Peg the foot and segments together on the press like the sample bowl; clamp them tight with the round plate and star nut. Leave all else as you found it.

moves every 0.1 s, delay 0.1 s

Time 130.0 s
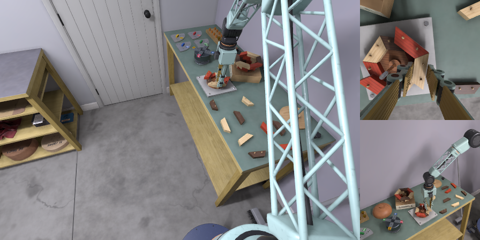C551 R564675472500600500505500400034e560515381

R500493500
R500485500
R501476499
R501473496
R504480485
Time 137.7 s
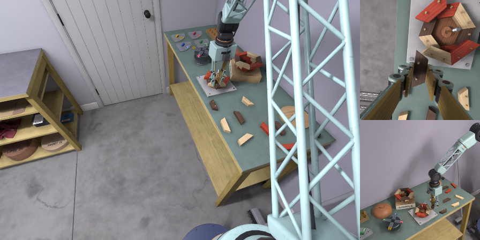C551 R554665466501600497593500537029e554507376

R485507540503482501500
R490508526503489501500
R495508514503494500500
R499505505
R501502501
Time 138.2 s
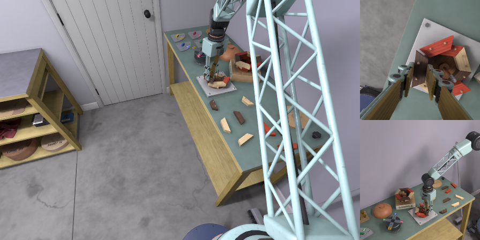C551 R549668479501600499584500554029e550517382

hold
hold
R501503501500500501500
R502506501
R503510501501500501500
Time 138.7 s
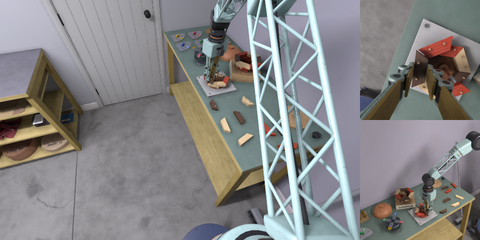C551 R549669479500600500584500554029e551516382

R502511501
R502509500
R501507500
R500506500
R500507500
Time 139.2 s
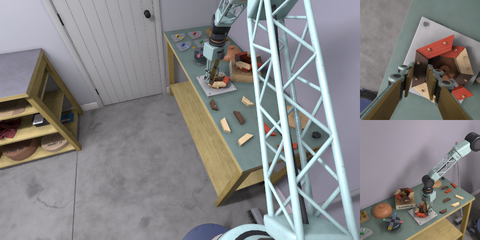C551 R550674479499600501584500554029e552519384

R500509500
R500510500
R500509500
hold
hold
R500505500
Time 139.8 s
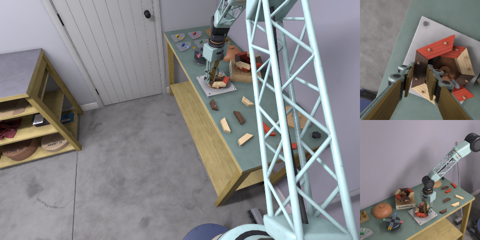C551 R550675479500600501584500554029e552520385

R500502500500500501510
R500501500500500501505
hold
hold
hold
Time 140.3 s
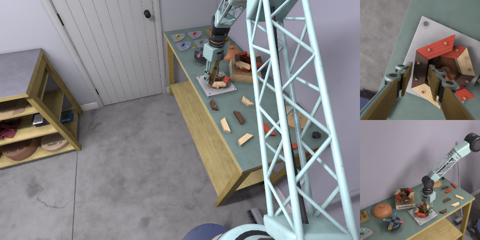C551 R550675479499600501584501554034e552520384

hold
R500499500
R500493500
R500486500
R500476498
R500472495500501499500
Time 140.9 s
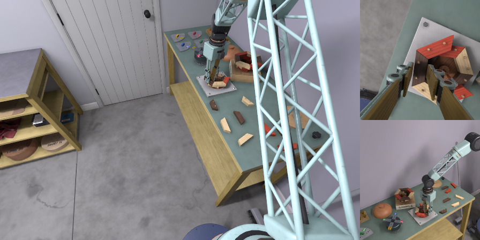C551 R550672479499600501584500554034e552518383

R500480485500504499500
R501493473499506500506
R503499459499509500500
R503500448499512500500
R503506441498514500500
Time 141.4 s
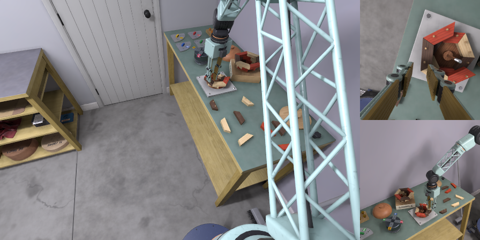C551 R551664464500600502590499544040e552500372

R503515442498514500500
R503526449498512500500
R502532459497509500500
R501528475497506500500
R500517487
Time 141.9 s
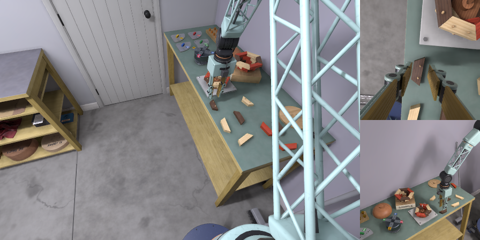C551 R552674439500600502597499524040e553494368

R500506495498501500500
hold
hold
R500500500
R500501500
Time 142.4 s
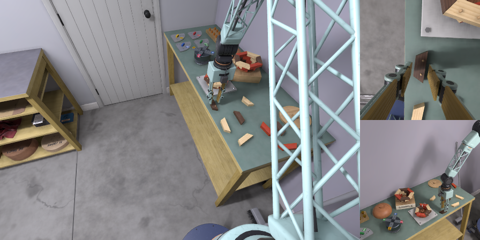C551 R552679436500600500598500521040e553496369

R500502500
R500504500
R500509500
R500514499
R500516500
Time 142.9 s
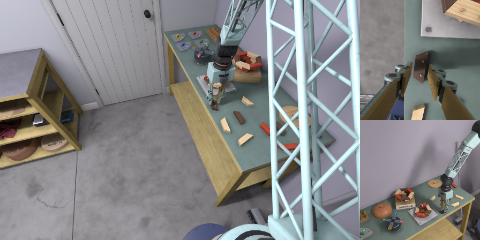C551 R552682435500600500598500521040e553499371

R500515500
R500510500
R500505500500500500480
hold
hold
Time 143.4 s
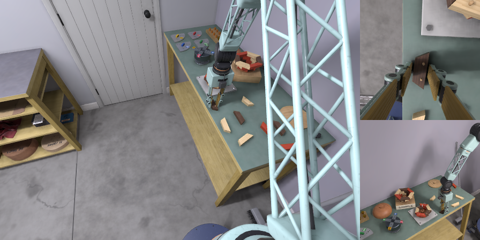C551 R552687435500600500598500521040e553502374

hold
hold
hold
hold
R500494500
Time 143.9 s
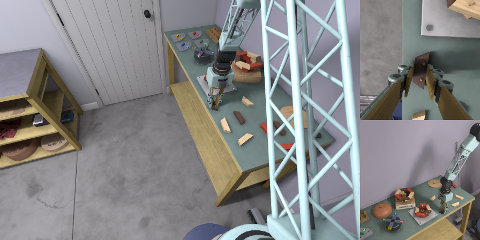C551 R552687435500600500598500521029e553502374

R500486500
R500470501
R501458504
R505451513499498500500
R510451525499496500500
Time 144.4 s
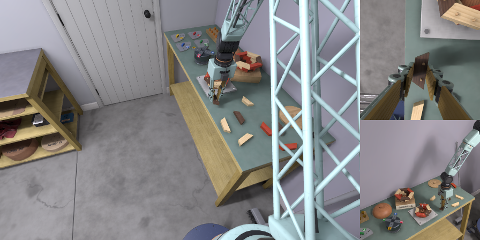C551 R553670438500600501597500522029e554492366

R515455538499494500500
R519460546500492500500
R522476552500492500500
R523490554501492500500
R522499555502491500500
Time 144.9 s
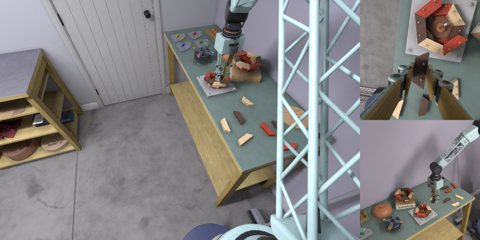C551 R563652462499600497593501536029e560497370

R522501554503491500500
R522503554503491499500
R521505553503491499500
R519510546503493499500
R516516537503494500500
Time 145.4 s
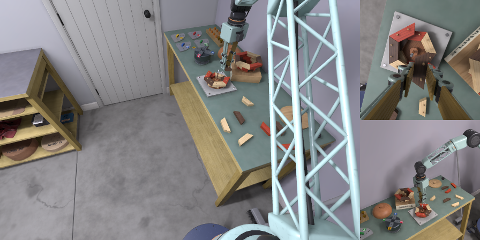C551 R575653490500600497586502551029e566522385

R510523523503496500500
R505526512
R502527505
R500525502
R500517500
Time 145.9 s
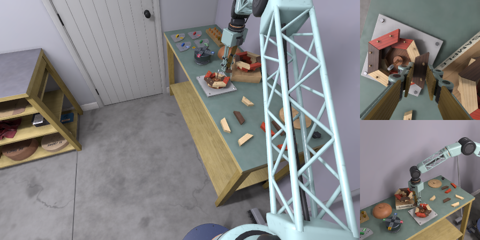C551 R577666497500600499584501554029e568534390

R500509500
hold
R500502500
hold
R500500500
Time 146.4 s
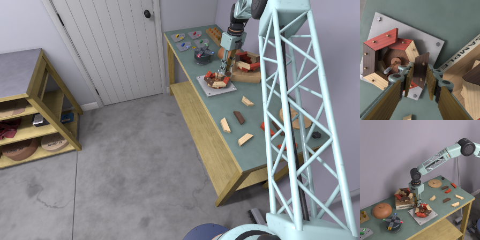C551 R577669497500600500584500554029e568535390

hold
R499503499
R499506499
R498509499
R498510499
R499509499
